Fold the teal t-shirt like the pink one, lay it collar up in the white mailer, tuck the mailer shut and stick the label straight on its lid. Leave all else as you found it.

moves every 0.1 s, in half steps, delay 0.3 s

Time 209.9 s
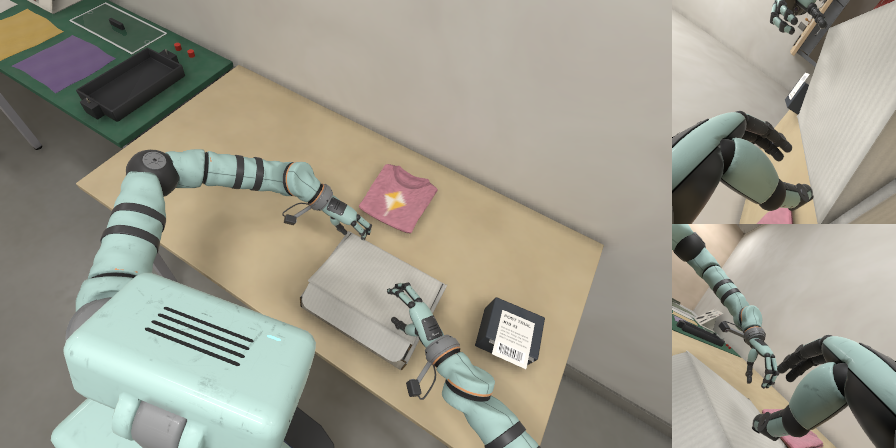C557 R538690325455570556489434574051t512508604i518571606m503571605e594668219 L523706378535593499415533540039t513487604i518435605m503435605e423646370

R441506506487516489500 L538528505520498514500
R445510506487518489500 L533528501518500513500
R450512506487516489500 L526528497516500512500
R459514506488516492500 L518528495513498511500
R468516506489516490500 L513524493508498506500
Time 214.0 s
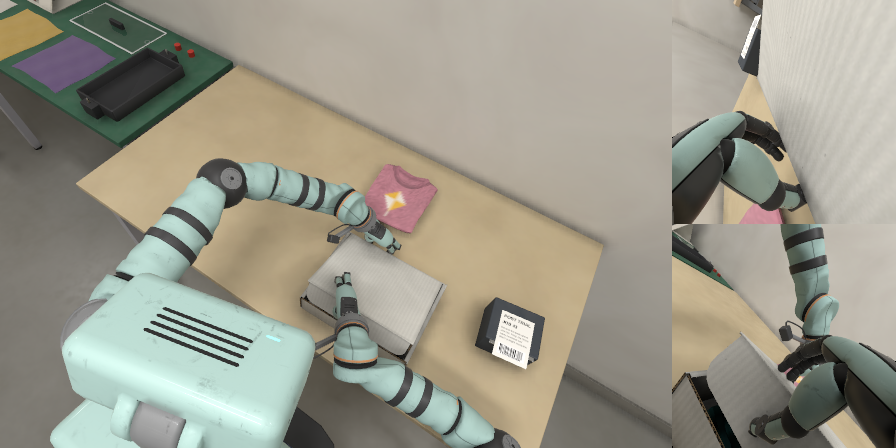C557 R512705336490589544508457590055t514504604i518572606m503573605e577692258 L541723380513596526410500544040t512487605i518435605m503435605e455643363

R503504504t498505500 Lt501499499
Rt497505500
Lt502500499
R497498501
Rt497504499
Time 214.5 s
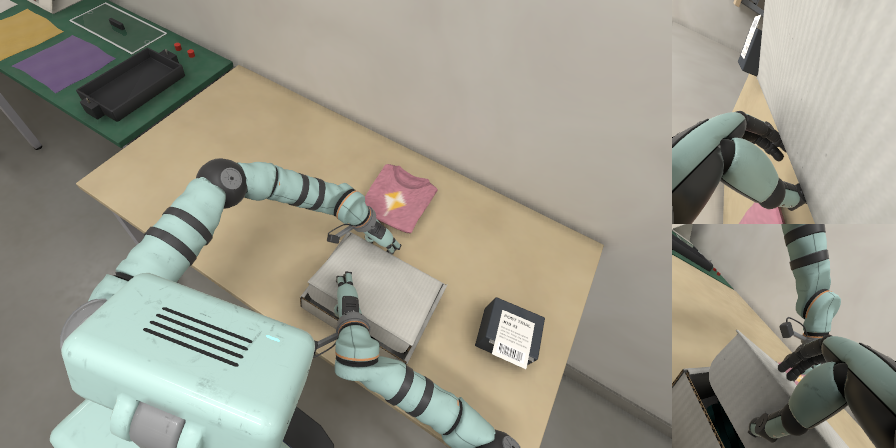C557 R513707337489589544508457590055t514505605i518572606m503573605e577692258 L541723380513596526410500544040t512487605i518435605m503435605e455643363

hold
R500502500
R498504499t497505500
R498506499 Li499500500
R498510499t497504500 Lt502501501
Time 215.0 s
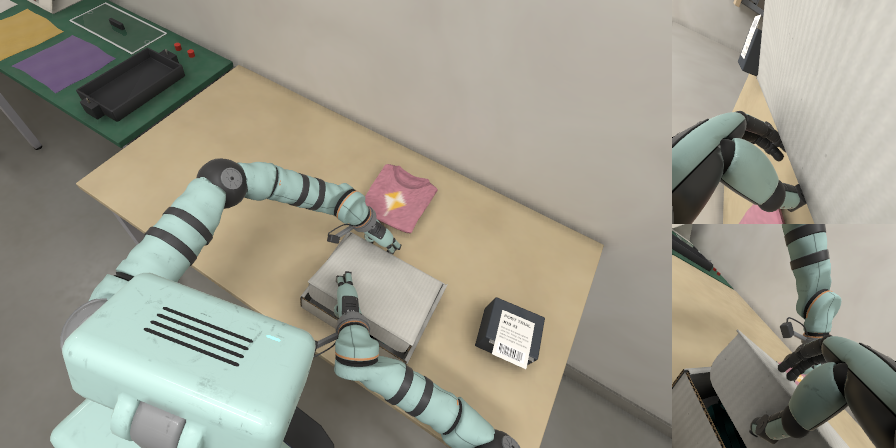C557 R513707337489589544508457590055t513505604i518572606m503573605e577692258 L541723380513596526410500544039t512487604i518435605m503435605e455643363

R498510499
R499510497 Li500499500
R499510497 Li501500500
R498510499i499501499e502500496 Lt503500500
R498512499t498503500m501500500e502500496
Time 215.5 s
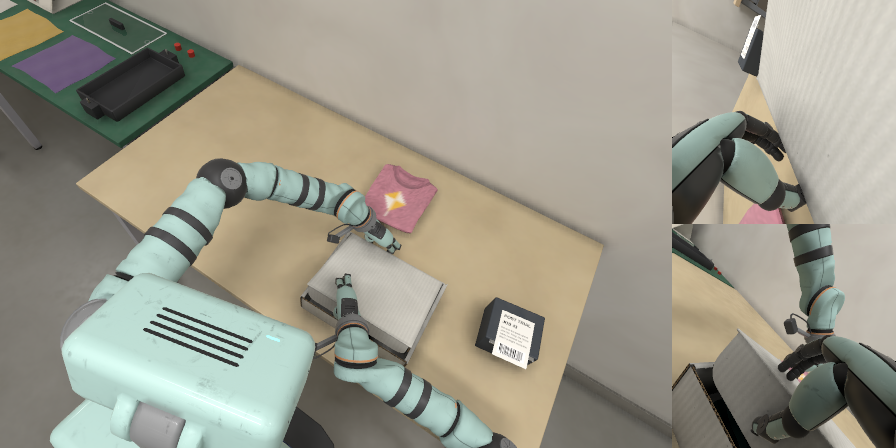C557 R512709337489589544508457590054t512506604i518573606m503573605e577693257 L541723380513596526410500544040t512487605i517435605m503435605e455643363

R498512499e500502496
R498510499e500504496
R497510496e500504496
R497510496e501504498
R498508499
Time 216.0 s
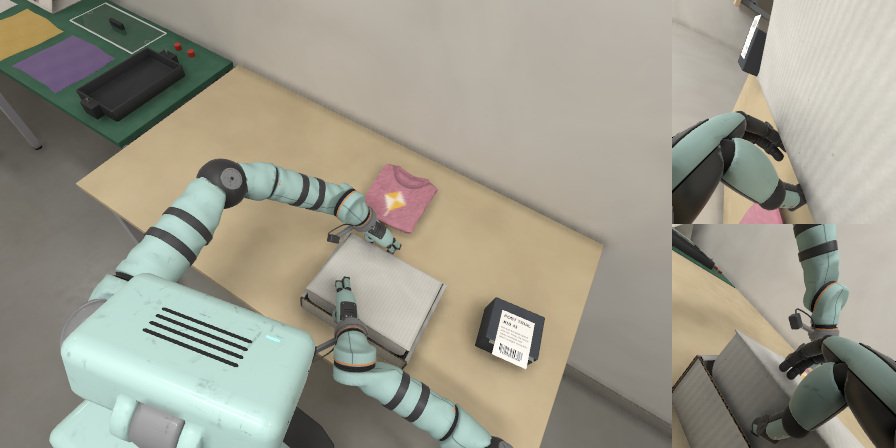C557 R512712336490589544508456590056t512505604i517574605m504574605e577694255 L541723380512596526410500544040t513487605i518434605m503435605e455643363

hold
Rm500497500
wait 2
R496500498498502499500t498499501i500505501m500503501
R495500497495508497500t498497501i500506501m499505501 Lt503500499
R493500496491514496500t498496501m500505501
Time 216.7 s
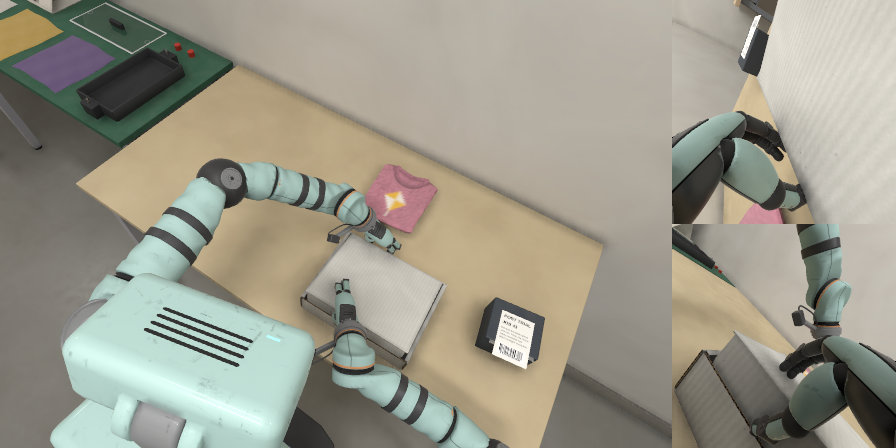C557 R512714336490589545508456589057t513505604i517574605m504575605e576696255 L541723380513596526410500544040t513487605i518434605m503435605e455643363

R491500496489518495500t499495500m500504500
R487500494489522495500t501497500 Lt502500500
R487500496487526494500t502499499
R486502497486526493500m500498500e437534527
R487504498485524495500i501498500e437530523 Lt501500501
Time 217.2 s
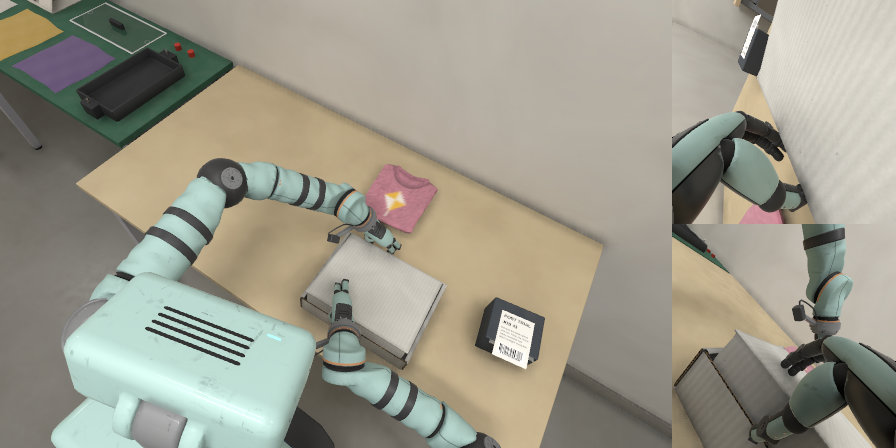C557 R511715335496591540516461591067t511500605i517580606m504581606e571700258 L541723380512596526410500544040t514487604i518434605m503435605e455643363

R489504499488520496500m499496500e443528516
R492506498490516497500i501497500e454524511 Lt500500501
R495508497495510497500m500496500e472512506
R496510498496506498500m500496500
R497510496
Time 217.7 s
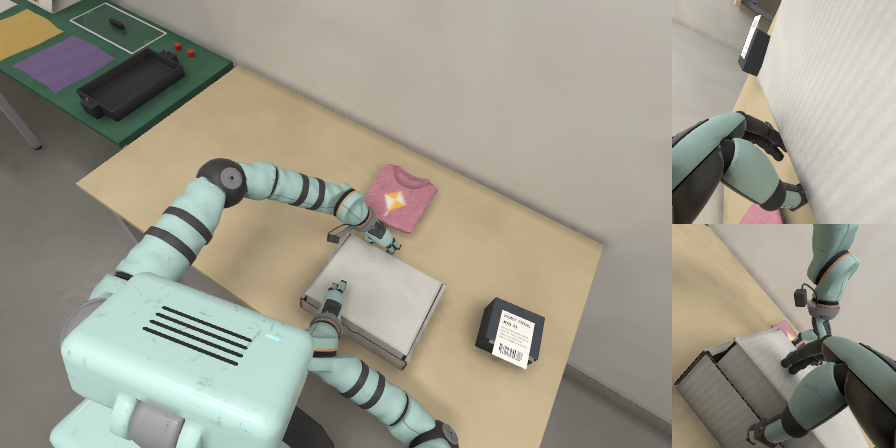C557 R509716335508595529535470589069t513500604i518581605m503582605e555710264 L540723380513596526410500544040t514487604i518434605m503435605e455643363

R497510496i499499500 L499498497
R499510497 Lt499500499
R499510497
R499510497m500497500
R499508497i500501500
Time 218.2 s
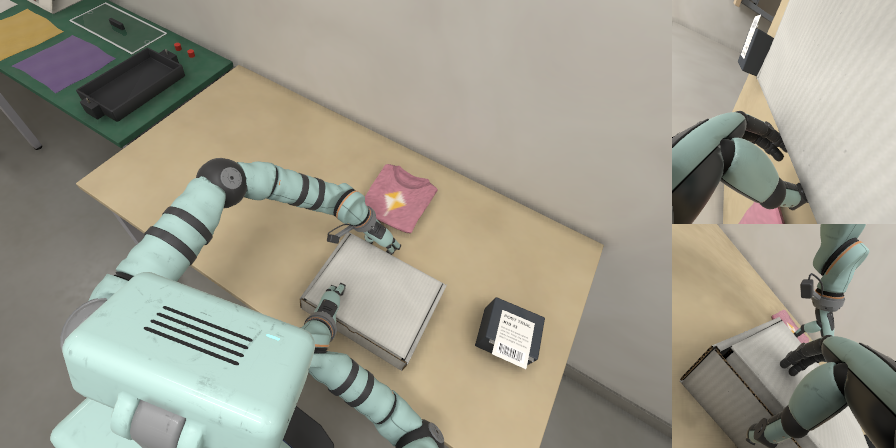C557 R508719335511596525539472588067t513499604i518579605m503580605e550712264 L540724380513596526410500544040t514487605i518434605m503435605e455643363

R499506497
R499506497m501497501
hold
R499502497m501496501
hold
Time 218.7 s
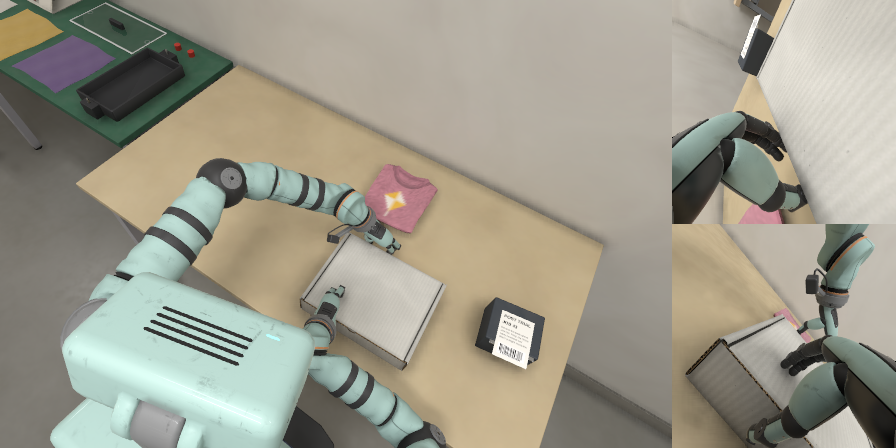C557 R508721334511596525539472588068t513499604i517579605m503580605e551712263 L540724380513596526410500544040t513487604i518434605m503435605e455643363

R498502499
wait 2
R498494499
R501486498
R503478499m500498500
R507474499m499502500e507490508
R512472499
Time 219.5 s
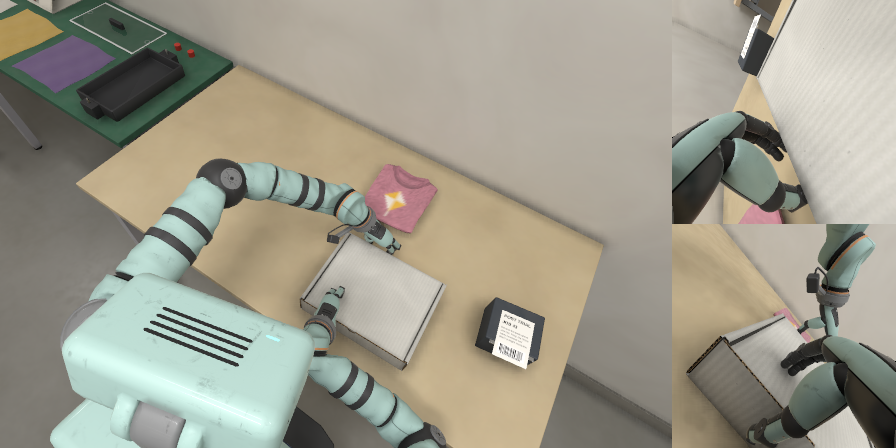C557 R508722334511596525539472588067t513499604i517580605m504579606e551712263 L541724380513596526410500544040t513487604i518434605m503435605e455643363

R516470499m500503500
R522472500503500499500
R530472499505500498500t500503500i500497500m500497499
R537472498506500496500t500505500i500492500m500491500
R544474497509500496500t500508500i500488500m500488500
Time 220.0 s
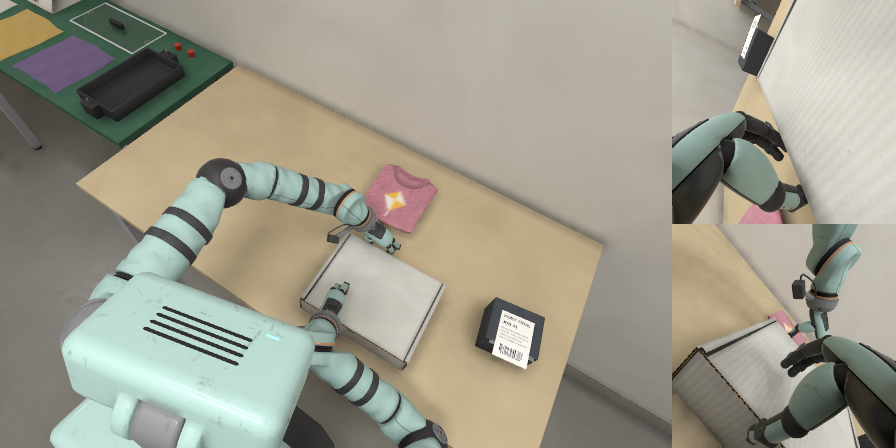C557 R511715335511596525539473588067t513499604i517580605m503579606e552711264 L540724380513596526410500544040t513487604i518434605m503435605e455643363

R555476494512500495500t500512500i500488500m500488500e561470477
R561478490514500494500t500512500i500488500m500489500e569464469
R569480487514502494500t500511500i500495500m500495500e570462459
R574484486514502494500t500503500i500495500m500496500e570460445
R579488481514500494500t500503500e570454432
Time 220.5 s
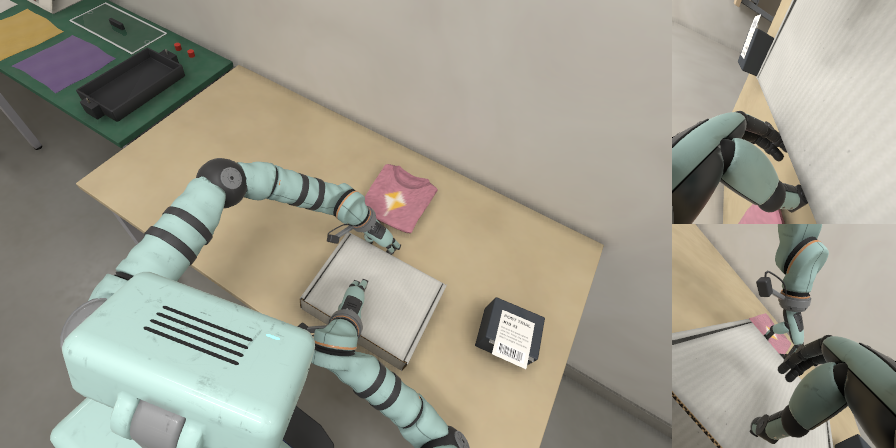C557 R522709335514594532538465586049t513507604i517568605m504568606e562707260 L540724380513596526410500544040t513487604i518434605m503435605e455643363

R582492474514500494500e567450419
R587494469515500492500t501510498i500493499m500496499e561446410
R590498467515500492500t500501500i500499500m500499500e550444404
R590502462517500493500i500501500e539442399
R588504459517502493500t499497501e527442402
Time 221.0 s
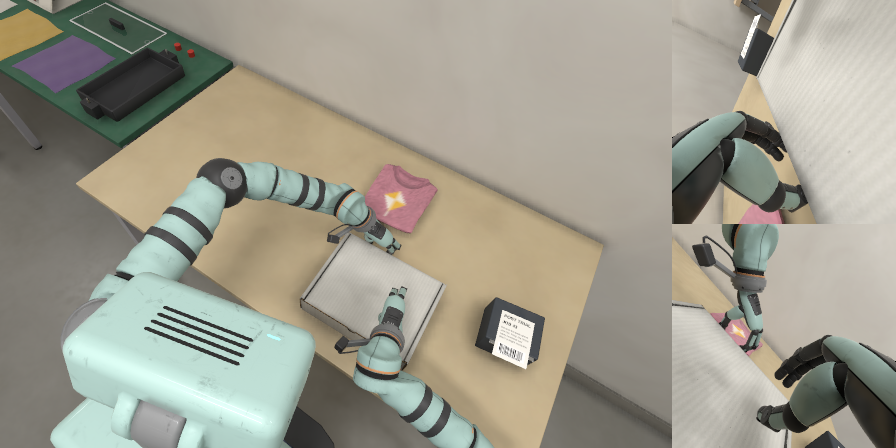C557 R544705330520587545536451580032t513516605i517561605m504561605e581695243 L541724380513596526410500544040t513487604i518434605m503435605e455643363

R585506455517502493500m500501500
R583510454517500493500
R579514452514500494500
R575516452514502494500e492468436
R567516455517502493500e488480447
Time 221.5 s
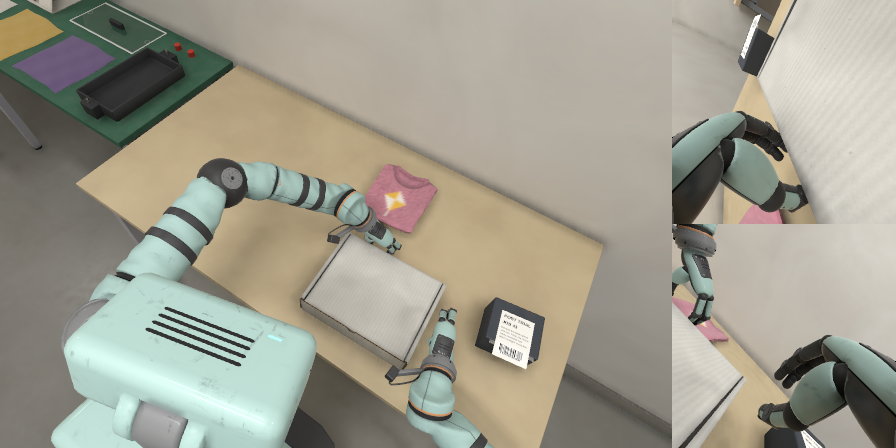C557 R569706320526578558532437571029t513518605i517560605m504560605e590679215 L541724380513596526410500544040t513487604i518434605m503435605e455643363

R560516456517500493500e486490457
R552518459515500492500e486498462
R546516462515502492500e487508473
R538514468515502492500
R531514473513500493500
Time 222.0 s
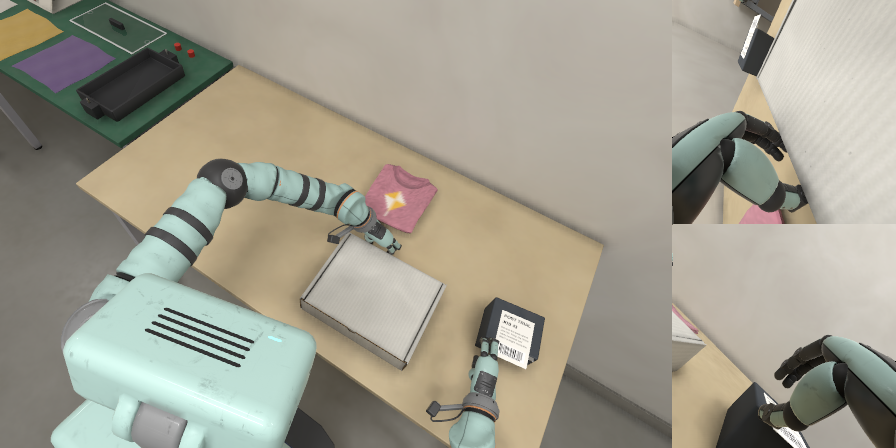C557 R590711307530567568528425560030t512518605i517560605m504561605e588670197 L541724380513596526410500544040t513487604i518434605m503435605e455643363

R526514479512500495500
R520512483512502495500
R515508487510502494500
R511506492506500496500
R506506496
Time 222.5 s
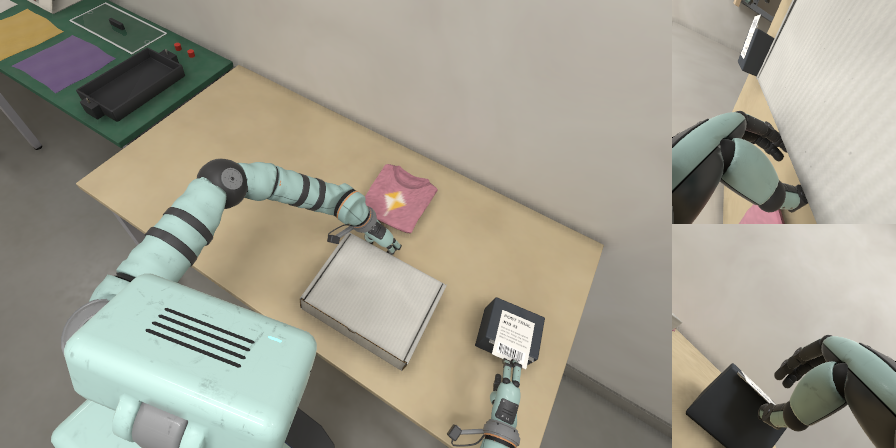C557 R601715299534556576523417550030t512518605i517560605m504561605e584673191 L541724380513596527410500544040t513487604i518434605m503435605e455643363

R504504497503502499500
hold
R498496499500500500500
hold
hold
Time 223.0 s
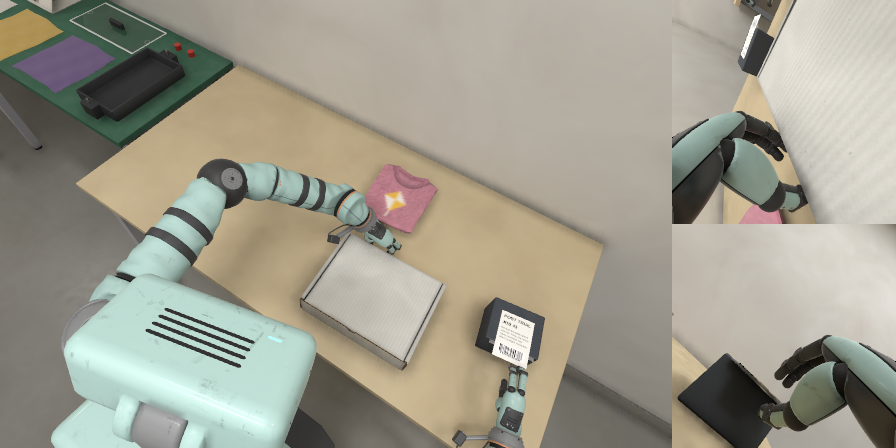C557 R604718297536550579521413545030t512518605i517560605m504561605e583676190 L541724380513596527410500544040t513487604i518434605m503435605e455643363

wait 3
R496496500
hold
R497496501
hold
hold
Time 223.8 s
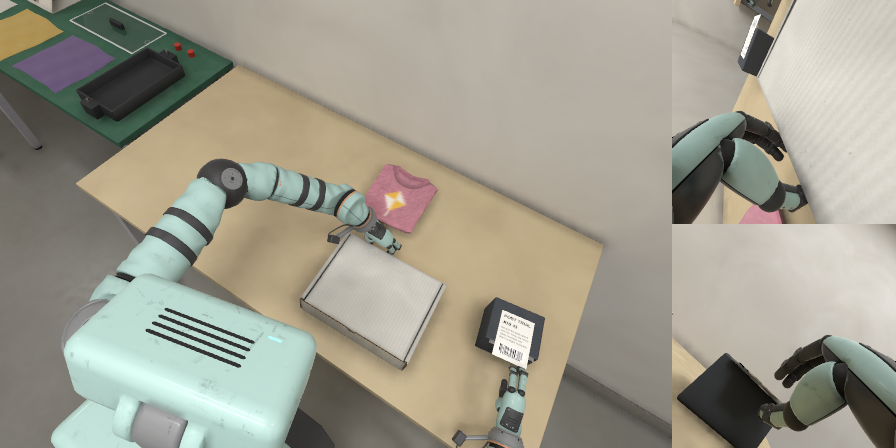C557 R604718297536550579521413545030t512518605i517560605m504561605e583676190 L541724380513596527410500544040t513487604i518434605m503435605e455643363

R498496504
R500496509t500504500i500497500m500497500
R500498513t500506500i500495500m500495500
R503498517m500495500
R504496520i500498500m500499500
R502496519t501508498i500495499m500498499
R504496520t500502500i500498500m500499500
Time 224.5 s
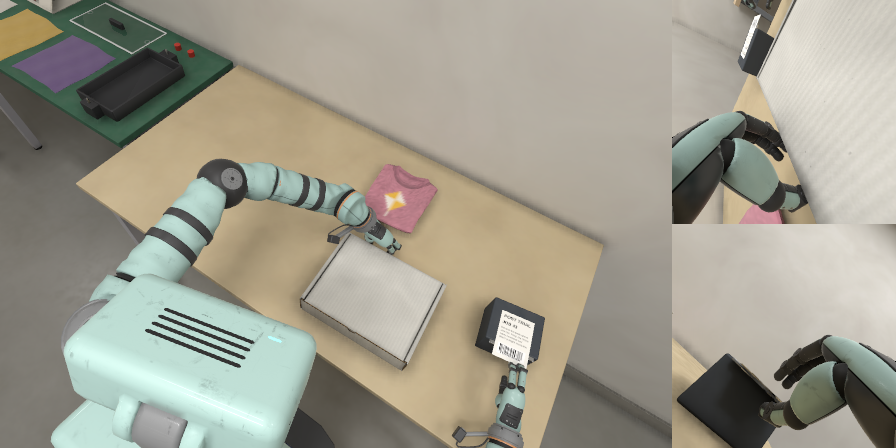C557 R605718299536550579521414545027t512520605i517559605m504559605e583678192 L541724380513596527410500544040t513487604i518434605m503435605e455643363

R504496520t500499500i500499500
R503496517
R505496513i500501500
R503496513
R500496509
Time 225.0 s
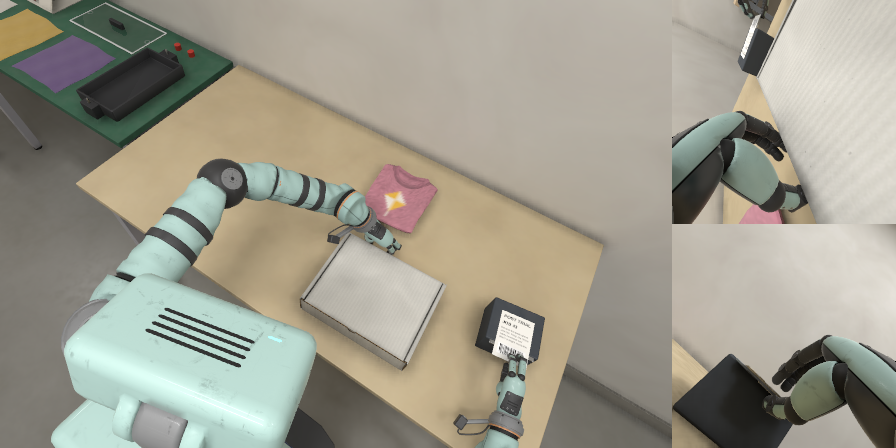C557 R606718305536550579521413545015t513526604i517554605m504555605e584681196 L541724380513596527410500544040t513487604i518434605m503435605e455643363

hold
hold
R498496499t500503500i500498500m500497500
Rt500505500i500496500m500495500
Rm500495500
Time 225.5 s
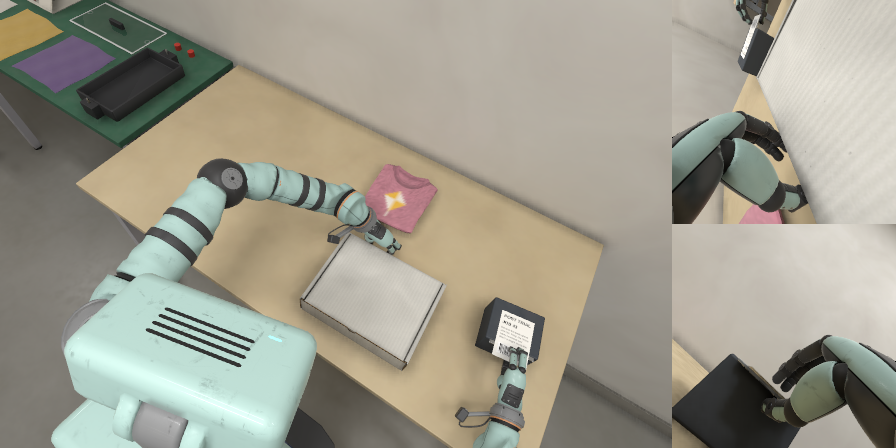C557 R608718308536550579521413545018t513524604i517554605m504555605e584682198 L541724380513596527410500544040t513487604i518434605m503435605e455643363

Rt500505500i500496500m500495500
Rt500504500i500496500m500495500
Rt500504500i500496500m500495500
Rt500504500i500495500m500495500
Rt500505500i500495500m500500499
Rm500500499
